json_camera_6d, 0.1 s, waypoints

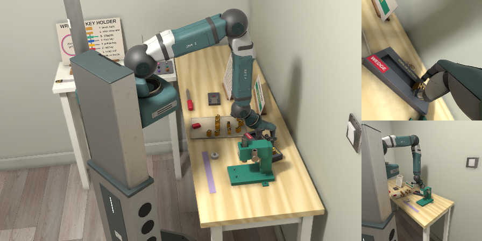R 355 101 1961, 12 88 45, 92 -28 28, 8, tips 15 31 124, 16 64 125, 6 44 69. Base. Camera 1275, -7 -82 -57
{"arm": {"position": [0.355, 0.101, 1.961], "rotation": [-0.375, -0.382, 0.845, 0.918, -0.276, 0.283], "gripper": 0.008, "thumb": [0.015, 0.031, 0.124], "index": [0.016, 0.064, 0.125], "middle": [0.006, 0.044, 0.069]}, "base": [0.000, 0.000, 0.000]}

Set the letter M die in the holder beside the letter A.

{"arm": {"position": [0.355, 0.102, 1.959], "rotation": [-0.375, -0.381, 0.845, 0.918, -0.278, 0.282], "gripper": 0.000, "thumb": [0.016, 0.035, 0.123], "index": [0.016, 0.059, 0.124], "middle": [0.006, 0.044, 0.069]}, "base": [-0.001, 0.000, 0.000]}
